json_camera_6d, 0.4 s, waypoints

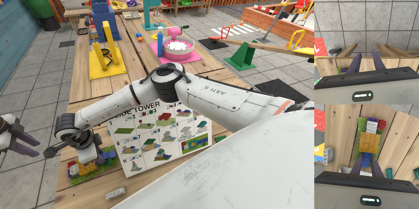R -245 226 549, -1 64 77, -46 -69 56, 31. L -516 187 536, 0 64 77, -46 -68 57, 41. Base. Head -29 50. Camera 609, 0 -64 -77
{"right": {"position": [-0.245, 0.226, 0.549], "rotation": [-0.889, 0.346, -0.300, -0.458, -0.688, 0.563], "gripper": 0.031}, "left": {"position": [-0.516, 0.187, 0.536], "rotation": [-0.889, 0.350, -0.296, -0.458, -0.684, 0.568], "gripper": 0.041}, "base": [0.000, 0.000, 0.000], "head": [-0.502, 0.876]}

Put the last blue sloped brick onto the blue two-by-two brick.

{"right": {"position": [-0.244, 0.227, 0.550], "rotation": [-0.893, 0.345, -0.290, -0.450, -0.689, 0.568], "gripper": 0.046}, "left": {"position": [-0.517, 0.187, 0.537], "rotation": [-0.889, 0.350, -0.295, -0.458, -0.683, 0.569], "gripper": 0.041}, "base": [0.000, 0.000, 0.000], "head": [-0.502, 0.876]}
